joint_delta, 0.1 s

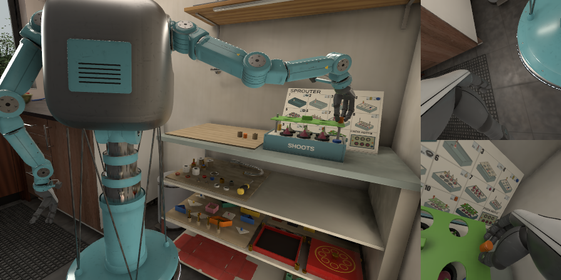R joints -40 48 101 51 55 -67 -24, -31 -852 915, 2 -1 -100, 38 -92 1, 25, tips 14 27 124, 24 67 126, 7 66 125. L joints -17 27 -38 58 -10 -25 49, 28 340 444, -54 17 -83, -84 -1 54, 96, tips 15 12 123, 21 -106 124, 4 -106 125. Torso joints 293. Base. Camera -840 -263 1007, 97 -9 -23, -9 -100 4

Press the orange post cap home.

R489502510509501488508501t500500500i500500500m500500500 B500500500
